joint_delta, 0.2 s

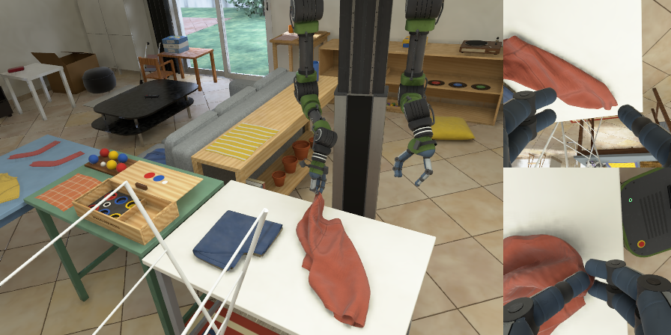R joints -26 -11 93 -31 -55 -127, 419 -110 902, -1 -1 -100, -97 26 1, 0, tips 0 -6 141, 12 7 144, -12 7 145. L joints 2 -9 118 -19 -65 -116, 520 230 1083, 38 -27 -88, 58 82 0, 60, tips 0 39 145, 12 -38 146, -12 -38 146. Torso joints 843. Base. Camera 1729 155 1852, -79 -33 -52, -34 94 -9

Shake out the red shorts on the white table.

R500499505501499499500t500520488i500483491m500483491 L500498500500501501501t500500500i500500500m500500500
